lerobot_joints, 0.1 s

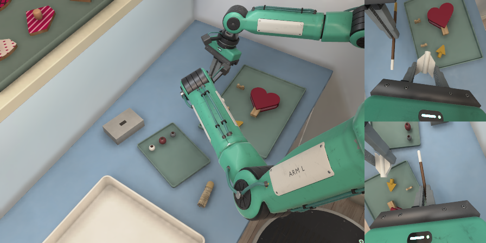R joints 21 13 -24 71 37 -72 118, 614 -161 123, 15 34 -93, 96 -26 6, 6. L joints 24 5 -44 69 42 -66 96, 548 -43 122, 3 -46 -89, -90 38 -23, 45. Torso joints 945. Base. Camera 176 633 1033, 36 -50 -79, -83 -55 -3
{"right_j1.pos": 20.8, "right_j2.pos": 13.1, "right_j3.pos": -23.8, "right_j4.pos": 70.6, "right_j5.pos": 36.8, "right_j6.pos": -71.6, "right_j7.pos": 118.5, "right_grip.pos": 5, "left_j1.pos": 24.0, "left_j2.pos": 5.4, "left_j3.pos": -44.0, "left_j4.pos": 69.2, "left_j5.pos": 42.4, "left_j6.pos": -66.4, "left_j7.pos": 96.4, "left_grip.pos": 41, "t1.pos": 945.1, "forward.pos": 0.0, "left.pos": 0.0, "turn_left.pos": 0.0}

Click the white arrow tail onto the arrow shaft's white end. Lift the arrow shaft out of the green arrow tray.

{"right_j1.pos": 24.6, "right_j2.pos": 12.3, "right_j3.pos": -25.0, "right_j4.pos": 69.5, "right_j5.pos": 36.4, "right_j6.pos": -73.5, "right_j7.pos": 117.5, "right_grip.pos": 0, "left_j1.pos": 25.8, "left_j2.pos": 7.2, "left_j3.pos": -40.9, "left_j4.pos": 68.8, "left_j5.pos": 43.0, "left_j6.pos": -62.9, "left_j7.pos": 95.8, "left_grip.pos": 32, "t1.pos": 945.5, "forward.pos": 0.1, "left.pos": -0.1, "turn_left.pos": 0.0}
